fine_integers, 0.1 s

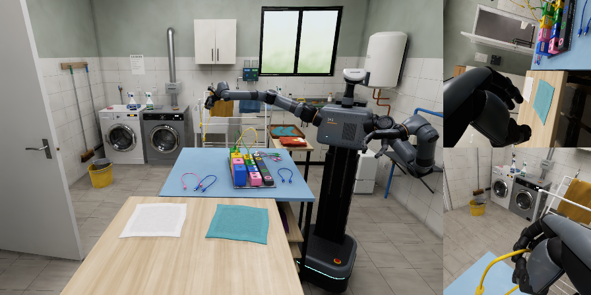R 346 -876 362, 28 -31 -91, -65 -76 6, 0, tips 15 41 106, 24 46 107, 6 45 64, -14 42 56. L 534 204 320, 63 -20 -75, -1 97 -26, 36, tips 17 -20 123, 26 -73 125, 6 -73 124, -15 -73 121. Base. Camera 1804 270 736, -77 -54 -34, -57 82 0
34576,-87611,36191,27087,-9883,5639,0,1457,4140,10571,2388,4626,10726,560,4512,6371,-1353,4250,5643,53398,20366,31988,-1260,24444,-3189,3617,1658,-2044,12330,2592,-7318,12470,560,-7305,12440,-1491,-7298,12127,0,0,0

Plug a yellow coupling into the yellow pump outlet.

34972,-86621,40653,26755,-9733,5980,0,1938,5303,9937,2296,3469,9805,560,4515,6364,-1331,4178,5711,53401,20401,31983,-1260,24444,-3196,3599,1649,-2054,12330,2585,-7340,12458,560,-7343,12433,-1543,-7278,12139,0,0,0
